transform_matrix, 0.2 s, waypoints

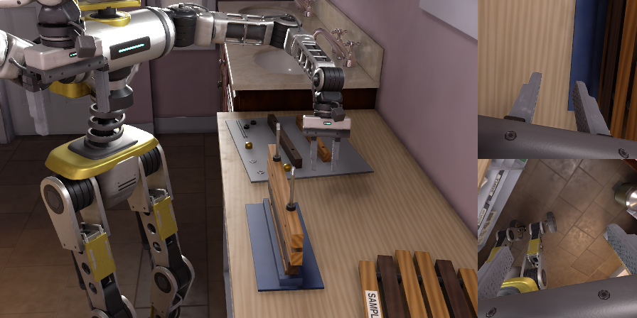R 336 -322 437, 0 0 -100, 0 -100 0, 110. L 495 250 162, 17 -26 -95, -84 -55 0, 37. Base. Camera 1054 -799 778, -55 70 -46, 78 62 1
right matrix: 1.000 0.000 0.000 0.336 0.000 -1.000 0.002 -0.322 0.000 -0.002 -1.000 0.437; gripper: 0.110
left matrix: 0.521 -0.837 0.169 0.495 -0.795 -0.547 -0.261 0.250 0.311 0.002 -0.951 0.162; gripper: 0.037
base: 0.000 0.000 0.000

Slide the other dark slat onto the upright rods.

right matrix: 1.000 0.000 0.000 0.336 0.000 -1.000 0.001 -0.322 0.000 -0.001 -1.000 0.437
left matrix: 0.559 -0.815 0.151 0.461 -0.787 -0.579 -0.213 0.293 0.261 0.001 -0.965 0.153
